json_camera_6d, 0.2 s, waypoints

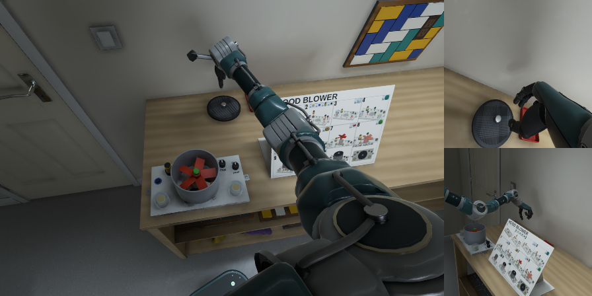R -2 -269 851, 0 52 86, 6 -85 52, 33, tips 15 23 124, 23 71 125, 6 71 125, -10 40 66, -22 39 60. Base. Head -30 55. Camera 1612, 0 -56 -83
{"arm": {"position": [-0.002, -0.269, 0.851], "rotation": [-0.998, -0.051, 0.032, 0.060, -0.854, 0.517], "gripper": 0.033, "thumb": [0.015, 0.023, 0.124], "index": [0.023, 0.071, 0.125], "middle": [0.006, 0.071, 0.125], "ring": [-0.010, 0.040, 0.066], "little": [-0.022, 0.039, 0.060]}, "base": [0.000, 0.000, 0.000], "head": [-0.517, 0.968]}

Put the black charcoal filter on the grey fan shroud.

{"arm": {"position": [0.016, -0.271, 0.852], "rotation": [-0.994, -0.093, 0.061, 0.111, -0.848, 0.519], "gripper": 0.033, "thumb": [0.015, 0.022, 0.124], "index": [0.023, 0.070, 0.125], "middle": [0.006, 0.071, 0.125], "ring": [-0.010, 0.040, 0.066], "little": [-0.021, 0.039, 0.059]}, "base": [0.000, 0.000, 0.000], "head": [-0.518, 0.968]}
